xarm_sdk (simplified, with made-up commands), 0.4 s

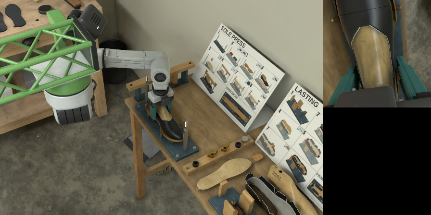R 725 142 69, 0 0 -100, -100 -1 0, 62. Base. Camera 112 -933 1302, 36 62 -70, 87 -50 0
arm.set_servo_cartesian([724.7, 142.0, 68.8, -179.9, 0.0, -89.3])
arm.set_gripper_position(564)
base.move(0.0, 0.0, 0.0)

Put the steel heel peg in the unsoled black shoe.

arm.set_servo_cartesian([724.7, 142.1, 72.1, -179.7, 0.1, -89.3])
arm.set_gripper_position(634)
